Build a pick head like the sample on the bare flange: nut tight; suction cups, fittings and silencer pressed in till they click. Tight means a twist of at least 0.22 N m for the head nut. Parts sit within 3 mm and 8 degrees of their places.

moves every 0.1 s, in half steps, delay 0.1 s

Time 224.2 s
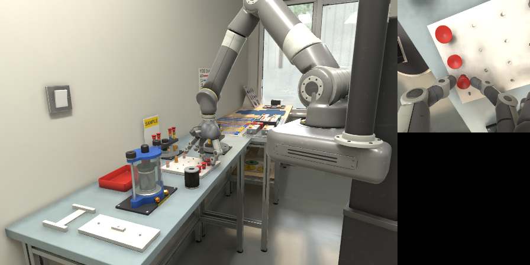C513 R510590517498600502435497576025t500474675i530625657m500522678r470625657e558438488

Rt500501500m500499500
Rt500501500i500498502m500496499r500498501
Ri500494505m500496498r500496504
Rt500503499i500493506m500495498r500493506
R500492500i500492506r500492506
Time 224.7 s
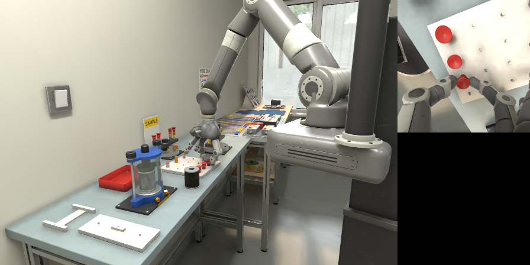C513 R510590517498600502435497576021t500476676i530621660m500519678r470622659e558438488

R500480500i500492506
R502464507i500493505r500495503
R504450517r500496503
R505436547
R507426576
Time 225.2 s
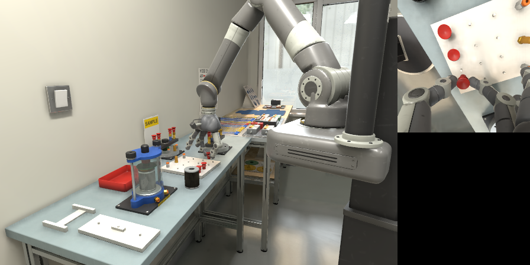C513 R511581520498600503435497576020t500476676i530612667m500519678r470612666e562434486

R510424598
R511430608
R512440615
R513450619
R513462619
